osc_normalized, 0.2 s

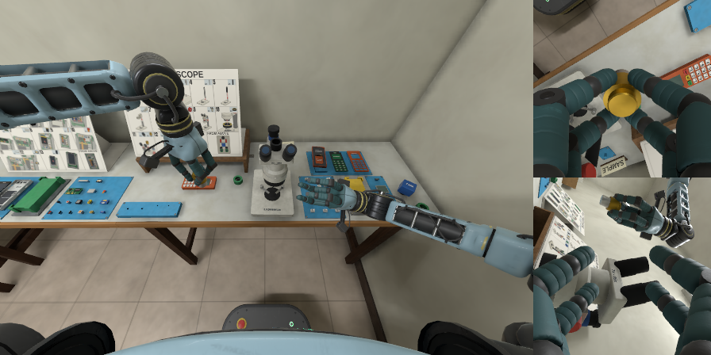R 413 -109 981, 8 96 26, -44 -20 87, 44, tips 19 -30 131, 19 30 131, -19 30 131, -19 -30 131. L 424 170 1033, 0 0 -100, 50 87 0, 8, tips 19 12 130, 19 -12 131, -19 -9 130, -19 9 130. Base. Head 0 50. Camera 131 0 1370, 64 0 -77, 0 -100 0

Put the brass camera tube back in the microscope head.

[0.000, 0.000, 0.000, 0.000, 0.000, 0.000, 0.21, 0.000, 0.000, 0.000, 0.000, 0.000, 0.000, 0.000, 0.000, 0.000, 0.000, 0.000, 0.000, 0.137, -0.085, 0.057, 0.000, -0.006, -0.094, 1.00, 0.000, 0.000, 0.000, 0.000, 0.000, 0.000, 0.000, 0.000, 0.000, 0.000, 0.000, 0.000, 0.000, 0.000, 0.000, 0.000, 0.000]
